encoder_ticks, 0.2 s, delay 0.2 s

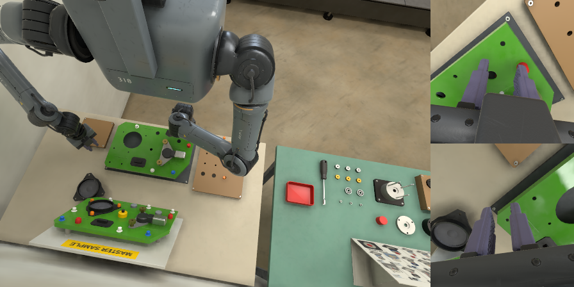R joints -34 74 -31 122 -33 -41 38, 129 -360 140, 0 1 -100, -86 50 0, 24. L joints 24 11 -119 103 -64 -72 -45, -28 37 96, 0 0 -100, 73 68 0, 37. Torso joints 728. Base. Camera 451 206 1135, -40 -2 -92, -17 98 5
1665,2890,1700,3437,1675,1578,2484,24,2321,2174,699,3223,1321,1224,1535,37,728,0,0,2048

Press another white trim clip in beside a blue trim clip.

1665,2889,1700,3437,1675,1577,2484,24,2381,2231,540,3277,1573,1219,1621,37,728,0,0,2048
